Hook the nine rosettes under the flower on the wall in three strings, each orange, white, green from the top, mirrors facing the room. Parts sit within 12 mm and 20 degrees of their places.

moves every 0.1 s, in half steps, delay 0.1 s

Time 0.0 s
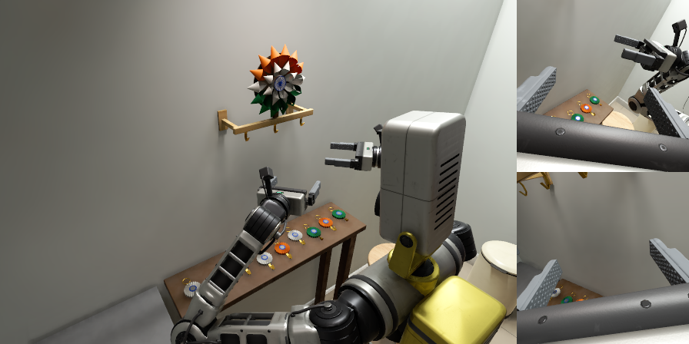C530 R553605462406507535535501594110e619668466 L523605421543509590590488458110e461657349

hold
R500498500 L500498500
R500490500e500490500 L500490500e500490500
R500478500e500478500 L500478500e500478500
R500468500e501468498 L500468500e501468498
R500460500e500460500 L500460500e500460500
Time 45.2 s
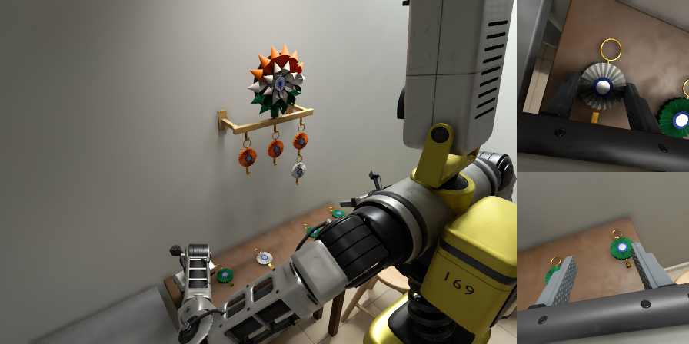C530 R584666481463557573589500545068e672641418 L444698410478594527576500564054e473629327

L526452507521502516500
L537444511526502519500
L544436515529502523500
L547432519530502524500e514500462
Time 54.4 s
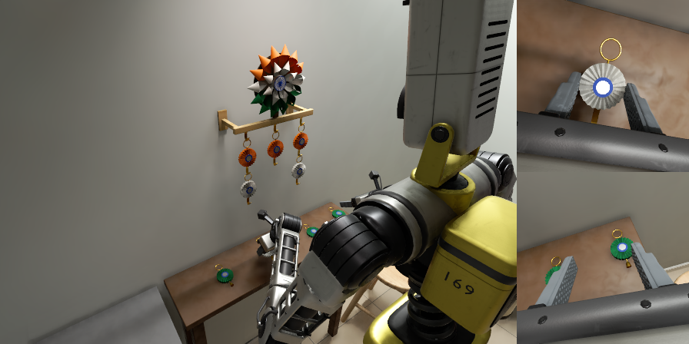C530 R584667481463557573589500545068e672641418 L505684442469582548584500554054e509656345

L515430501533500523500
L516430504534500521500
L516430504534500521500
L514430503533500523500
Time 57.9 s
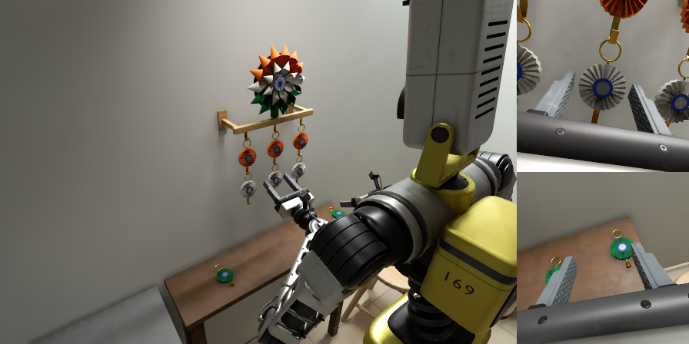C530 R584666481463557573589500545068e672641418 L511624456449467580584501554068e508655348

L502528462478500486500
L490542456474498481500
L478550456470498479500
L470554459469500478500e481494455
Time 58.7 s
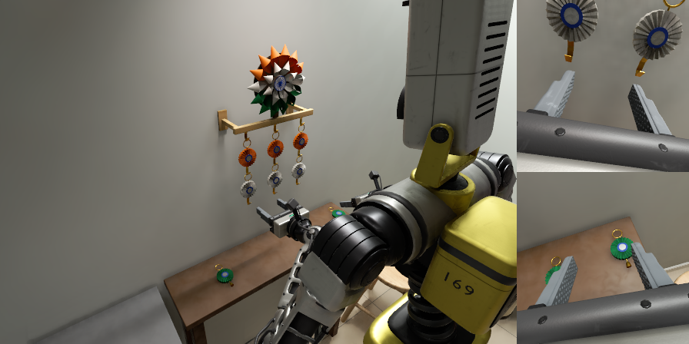C530 R584666481463557573589500545068e672641418 L504641440446513583584500555068e504655332

L456560471467500477500
L455560473467498477500
L456558476469498478500
L456558476467498477500
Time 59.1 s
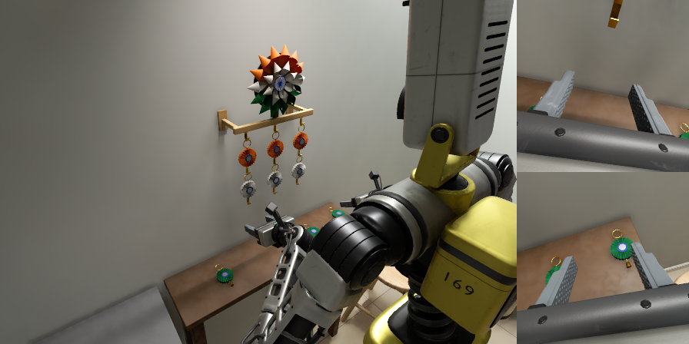C530 R584666481463557573589500545068e672641418 L494654434450541576584500555068e497651328

L453558477467500477500
L455558478467500477500
L455560478467500477500
L456560480467500477500
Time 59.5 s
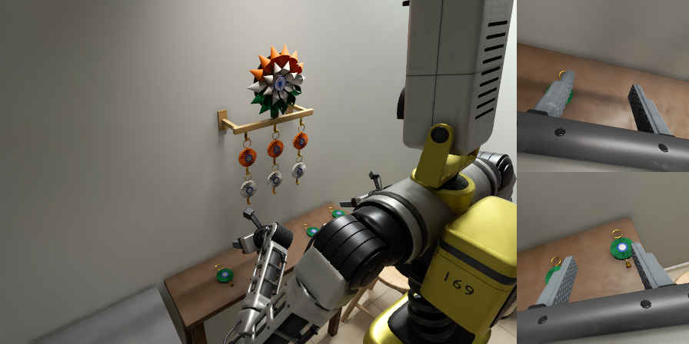C530 R584666481463557573589500545068e672641418 L485666430458565563583500555068e489646327

L454560479467498477500
L456560480467498477500e484488521
L460558482469500478500e488492525
L465556485472500480500
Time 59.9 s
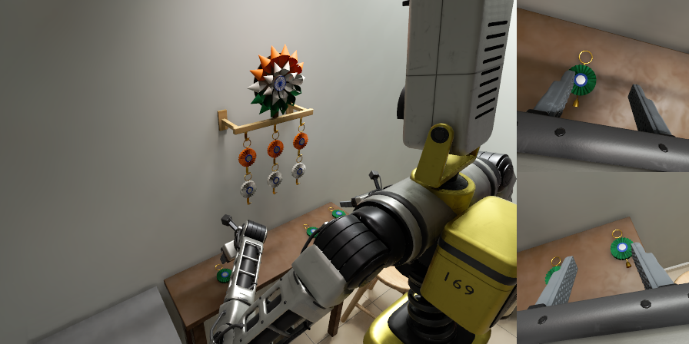C530 R584666481463557573589500545068e672641418 L475679425470585544583500556068e484642330

L472546489476500485500
L483534493483500489500
L493518496491500495500
L498506499496500498500
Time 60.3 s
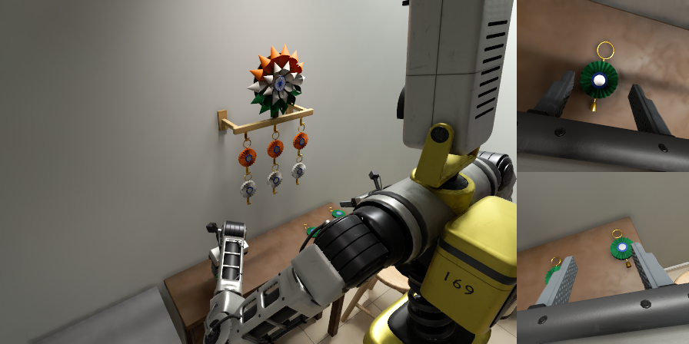C530 R584667481463557573589500545068e672641418 L469689423481594529583500556068e482641335

hold
hold
L497518501
L495534504500498500500
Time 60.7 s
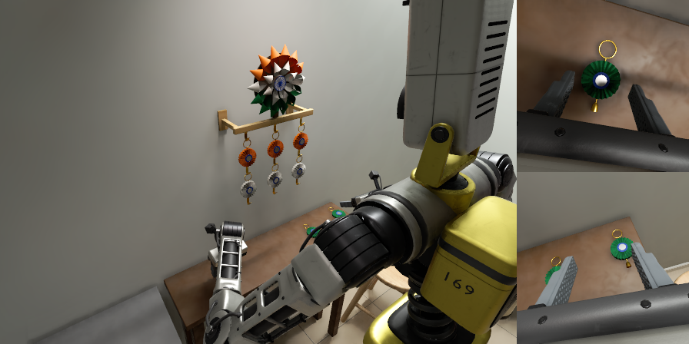C530 R584666481463557573589500545068e672641418 L468690423482595527583500556068e482641336

L498538504
L499528502
L500518500
L500508500
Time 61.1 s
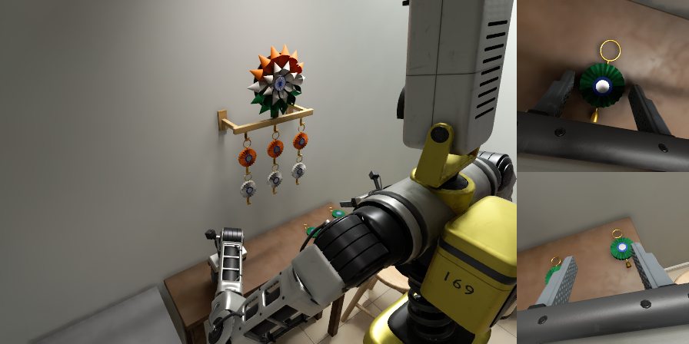C530 R584666481463557573589500545068e672641418 L468697423482595527582500557068e484642337

hold
hold
L500500500500500500483
hold
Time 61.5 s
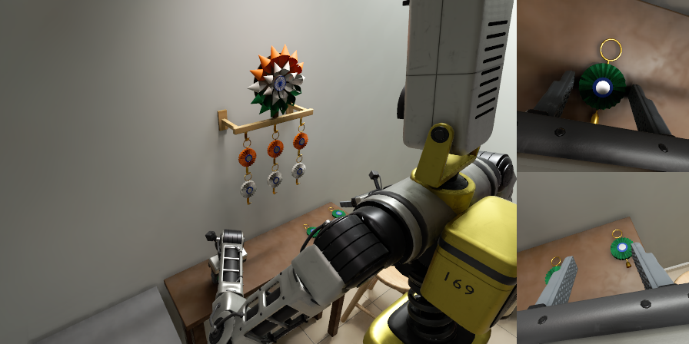C530 R584666481463557573589500545068e672641418 L468698423482595527583500556068e484643337

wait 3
L500500500500500500495
hold
hold
L502492501506500506500
